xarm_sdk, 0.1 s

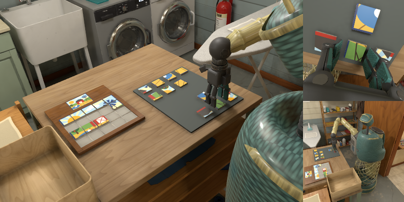R 507 -277 47, 0 1 -100, -5 -100 -1, 62. Base. Camera -112 534 794, 64 -48 -59, -65 -76 -8
arm.set_servo_cartesian([507.4, -276.8, 47.5, -179.5, -0.2, -3.0])
arm.set_gripper_position(468)
base.move(0.0, 0.0, 0.0)

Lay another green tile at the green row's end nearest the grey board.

arm.set_servo_cartesian([504.9, -280.5, 44.1, -180.0, 0.0, -3.5])
base.move(-0.1, 0.0, 0.0)
